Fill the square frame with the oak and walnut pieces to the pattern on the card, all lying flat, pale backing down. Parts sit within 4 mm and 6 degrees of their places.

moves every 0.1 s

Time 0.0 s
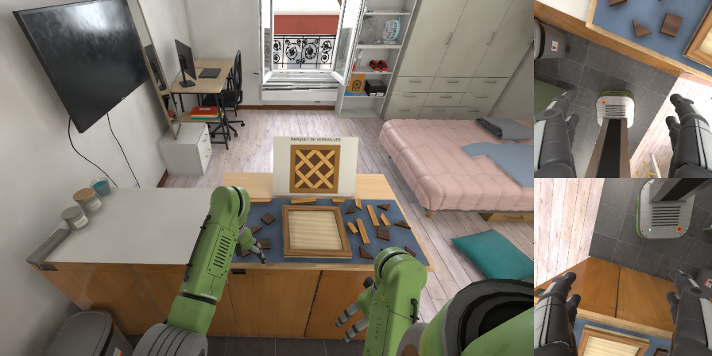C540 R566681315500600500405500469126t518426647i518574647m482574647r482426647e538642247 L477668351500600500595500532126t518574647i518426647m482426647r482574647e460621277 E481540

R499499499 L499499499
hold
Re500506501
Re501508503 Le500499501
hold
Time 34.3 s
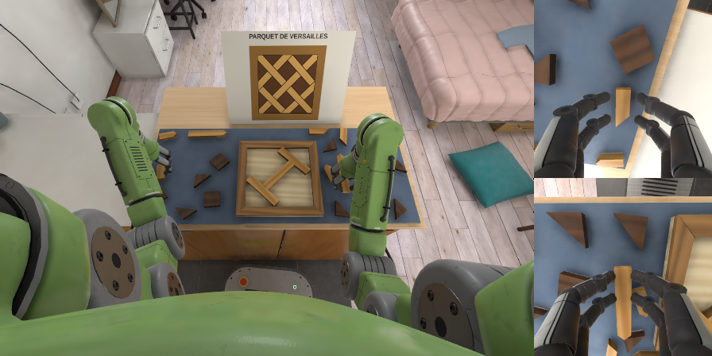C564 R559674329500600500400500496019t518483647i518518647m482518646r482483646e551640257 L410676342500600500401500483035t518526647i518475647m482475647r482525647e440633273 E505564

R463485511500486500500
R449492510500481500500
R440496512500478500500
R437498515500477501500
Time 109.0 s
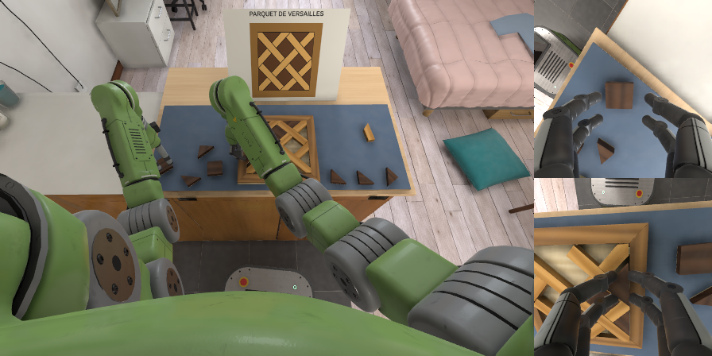C564 R484672353510599500401510500013t519485646i518514646m482515646r482485646e518622287 L411673350500600500440500580059t518537647i518462647m482463647r482537647e439626278 E505564

hold
hold
hold
hold
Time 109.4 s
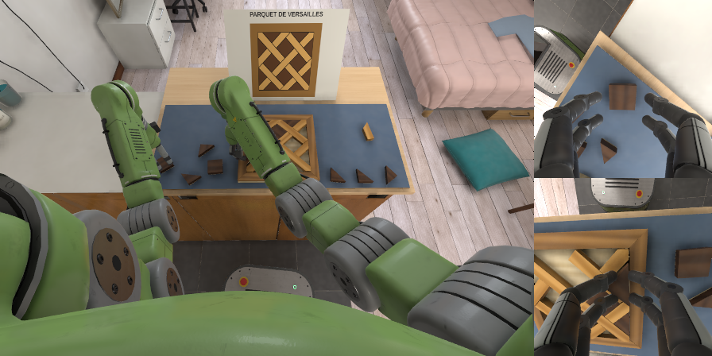C564 R484672354510599500401510500013t519485646i518514646m482515646r482485646e518621289 L412673351500600500440500580059t518537647i518462647m482463647r482537647e439626281 E505564

hold
L501500497
R500498497 L500502496
L500504497
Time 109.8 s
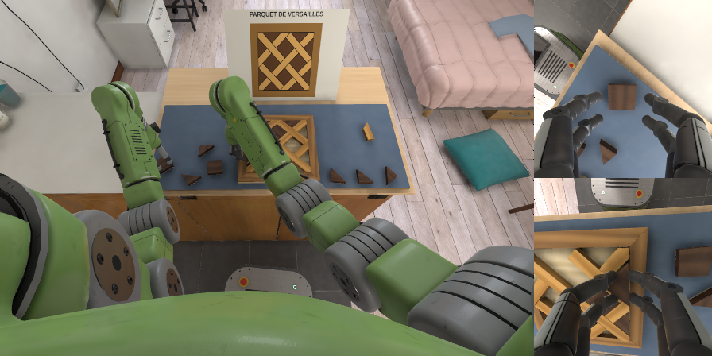C564 R484672353510599500401510500013t519485646i518514646m482515646r482485646e518622289 L411674351500600500440500580059t518537647i518462647m482463647r482537647e439626280 E505564

R500500499 L500505498
R500500499 L500505498
R500500499 L501505498
R501501499 L501504498
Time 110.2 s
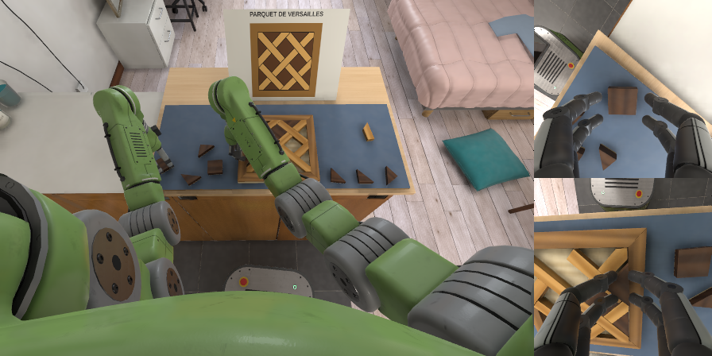C564 R484672353510599500401510500013t519485646i518514646m482515646r482485646e518621288 L411676350500600500440500580059t518537647i518462647m482463647r482537647e439627279 E505564

R501502499i501488495m501488495r501513495 L501504499
R501502499 L501505499
R501503499i501488495m501488495r501513495 L501505499
R501503499i501488495m501488496r501513495 L501505499
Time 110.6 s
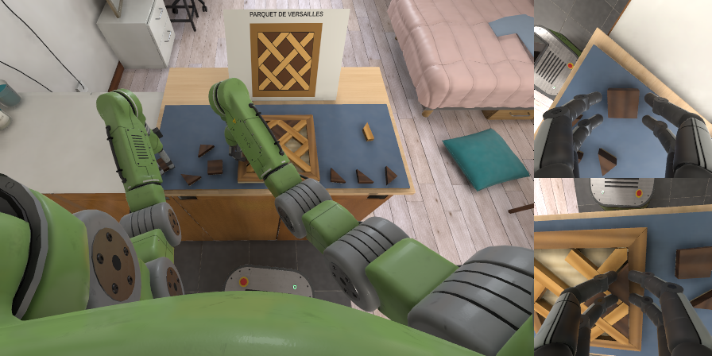C564 R484674353510599500401510500013t519485646i518514646m482515646r482485646e518622289 L411679350500600500440500580059t518537647i518462647m482463647r482537647e439628279 E505564

R501503499i501488495m501488496r501513495 L501504499
R501502499i501488495m501488496r501513495 L501505499
R501502498i501488495m501488495r501513495 L500505499
R501502498i501488495m501488495r501513495 L500503499
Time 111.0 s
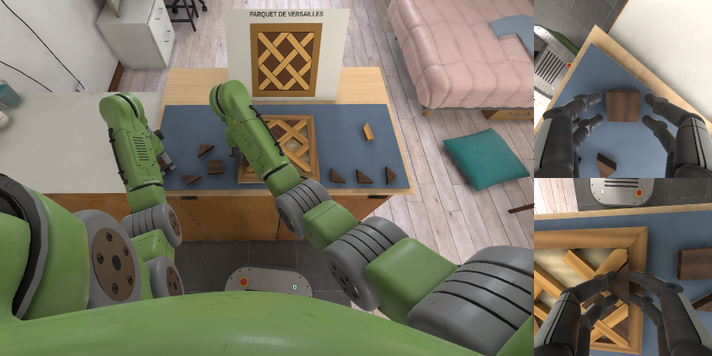C564 R484675353510599500401510500013t519485646i518514646m482515646r482485646e518622288 L411682350500600500440500580059t518537647i518462647m482463647r482537647e439629279 E505564

R502502499i501488495m501488495r501513495 L501501499
R503502499i501488495m501488495r501513495
R502502499i501488495m501488495r501513495 L501499499
Ri501488496m501488496r501513495
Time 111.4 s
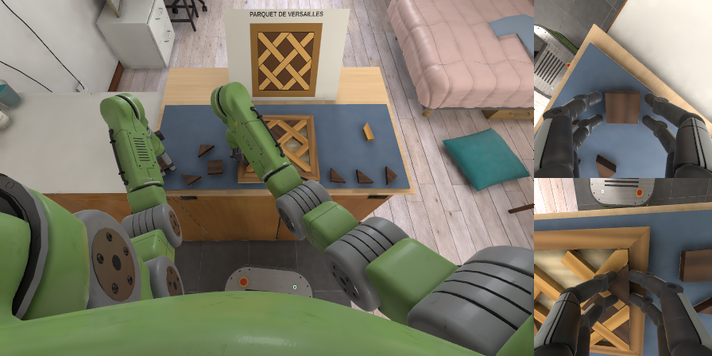C564 R484677353510599500401510500013t519485646i518514646m482515646r482485646e519623288 L411682350500600500440500580059t518537647i518462647m482463647r482537647e439629279 E505564

R501500499t499509497i501488496m501488496r501513495
Ri501488496m501488496r501513495
Ri502487495m502488495r502513495
Rt499508497i502487495m502488495r502513495
